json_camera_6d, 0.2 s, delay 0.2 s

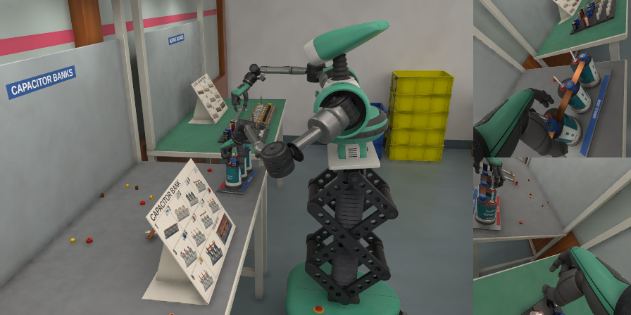R 19 -261 2262, 1 93 36, -87 19 -46, 16, tips 15 25 124, 15 69 125, 6 44 74, -10 40 66, -21 39 59. L -10 25 1813, 3 93 37, 62 27 -74, 81, tips 15 1 124, 24 -95 125, 6 -95 125, -10 -40 66, -21 -39 59. Base. Camera 784, -3 -93 -36
{"right": {"position": [0.019, -0.261, 2.262], "rotation": [0.501, 0.305, -0.810, -0.865, 0.191, -0.463], "gripper": 0.016, "thumb": [0.015, 0.025, 0.124], "index": [0.015, 0.069, 0.125], "middle": [0.006, 0.044, 0.074], "ring": [-0.010, 0.040, 0.066], "little": [-0.021, 0.039, 0.059]}, "left": {"position": [-0.010, 0.025, 1.813], "rotation": [0.786, -0.255, 0.563, 0.617, 0.273, -0.738], "gripper": 0.081, "thumb": [0.015, 0.001, 0.124], "index": [0.024, -0.095, 0.125], "middle": [0.006, -0.095, 0.125], "ring": [-0.010, -0.040, 0.066], "little": [-0.021, -0.039, 0.059]}, "base": [0.000, 0.000, 0.000]}

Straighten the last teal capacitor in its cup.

{"right": {"position": [0.019, -0.261, 2.262], "rotation": [0.501, 0.305, -0.810, -0.865, 0.192, -0.463], "gripper": 0.016, "thumb": [0.015, 0.025, 0.124], "index": [0.015, 0.069, 0.125], "middle": [0.006, 0.044, 0.074], "ring": [-0.010, 0.040, 0.065], "little": [-0.021, 0.039, 0.059]}, "left": {"position": [-0.014, 0.035, 1.810], "rotation": [0.787, -0.246, 0.566, 0.616, 0.271, -0.739], "gripper": 0.081, "thumb": [0.015, 0.001, 0.124], "index": [0.024, -0.095, 0.125], "middle": [0.006, -0.095, 0.125], "ring": [-0.010, -0.040, 0.066], "little": [-0.021, -0.039, 0.059]}, "base": [0.000, 0.000, 0.000]}
